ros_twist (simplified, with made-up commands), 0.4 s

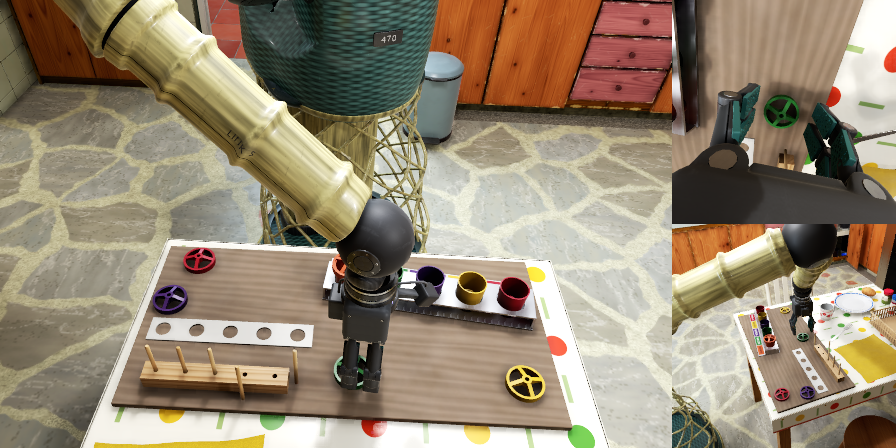R 720 -253 759, 0 0 -100, 87 -50 0, 69. Camera 1096 -445 1401, -68 26 -68, 35 94 2

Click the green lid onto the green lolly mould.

twist: {linear: {x: 0.001, y: -0.002, z: -0.004}, angular: {x: 0.00, y: 0.00, z: 0.00}}
gripper: {position: 0.069}
